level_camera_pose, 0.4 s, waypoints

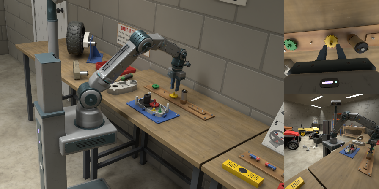R 259 809 1872, -1 100 0, 63 1 -78, 30. Base. Camera 888, 3 42 91, 100 -7 0
R565702718499600500563501422030 B500500500

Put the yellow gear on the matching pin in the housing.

R565709718499600500563501422030
